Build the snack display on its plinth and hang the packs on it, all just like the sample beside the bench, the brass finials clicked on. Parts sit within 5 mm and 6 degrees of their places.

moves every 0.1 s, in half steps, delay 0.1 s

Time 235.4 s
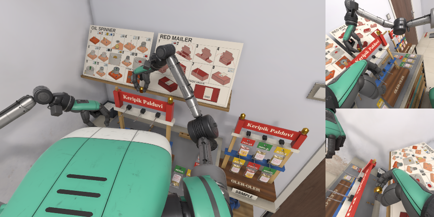C536 R475595423496600503413495550015t515531624i524559625m506563625r490543556l478542551e541610368 L441614377525597500420520444026t515473624i523433626m507433626r490460566l479461559e355601307

R400450498497504497500e415414479
R405458495497502497500e406424468
R424480495499502498500e424452474
R448498495500504500500e460478485
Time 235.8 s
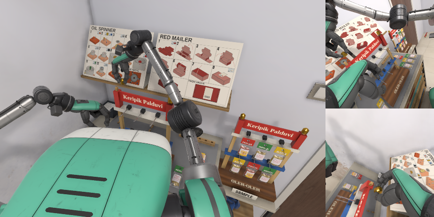C536 R454586422500600500414500552015t515531624i524559625m506563625r490543556l478542551e521592364 L441614376525597500420520444026t515473624i523433626m507433626r490460566l479461559e355601307

R476504500500502500500t499508498i499497499m500494497e482492492
R496502501t499507499i499498500m500495498e496496498
hold
Rt500507498
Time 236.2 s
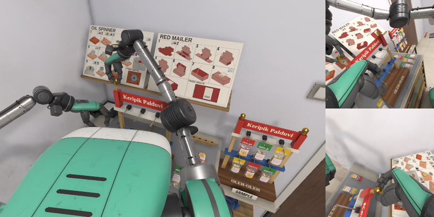C536 R449586422500600499415500553016t514530625i524559625m506563625r490543556l478542551e515588361 L441614377525597500420520444026t515473624i523433626m507433626r490460566l479461559e355601307

Rt500508498i500498499
hold
hold
R499500498
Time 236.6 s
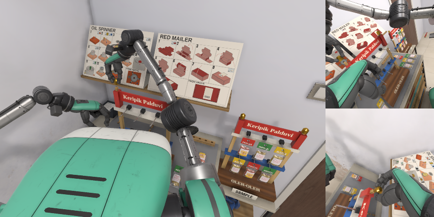C536 R449586422500600500415500553016t514530625i524559625m506563625r490543556l478542551e515589361 L441614376525597500420520444026t515473624i523433626m507433626r490460566l479461559e355601307

hold
hold
hold
R499500496502500499500
R498502491
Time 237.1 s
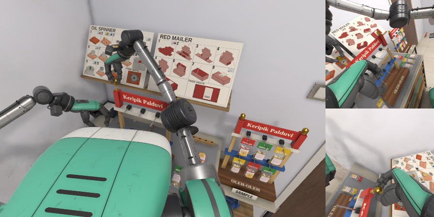C536 R449586421500600500415500553016t514530625i524559625m506563625r490543556l478542551e515589361 L441614377525597500420520444026t515473624i523433626m507433626r490460566l479461559e355601307

R499504493502500499500
R500506497
R500508500
R500510500
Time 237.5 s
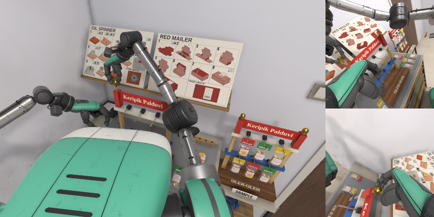C536 R449588420501600501415500553016t514530625i524559625m506563625r490543556l478542551e516590362 L441614376525597500420520444026t515473624i523433626m507433626r490460566l479461559e355601307

R500510500
R500510500
R500508497
R502508499
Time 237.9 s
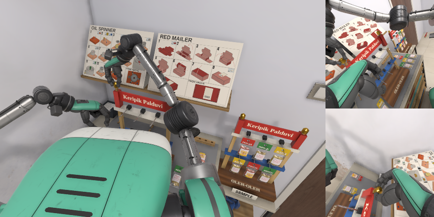C536 R448590420501600501415500553016t514530625i524559625m506563625r490543556l478542551e518592363 L441614377525597500420520444026t515473624i523433626m507433626r490460566l479461559e355601307

hold
hold
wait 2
R499502498
R499506498499500498500t501509498
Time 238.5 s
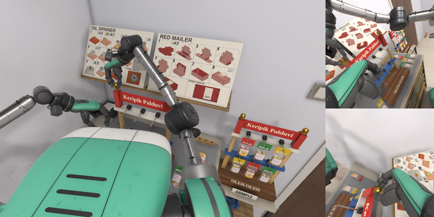C536 R449591420501600501415500553016t514530625i524559625m506563625r490543556l478542551e518594364 L441614377525597500420520444026t515473624i523433626m507433626r490460566l479461559e355601307

R499508498m500494498
R499506498t501506498m500496498
Rt500502500i500499500m500498500
R502500499t499499500i500501500m500501500
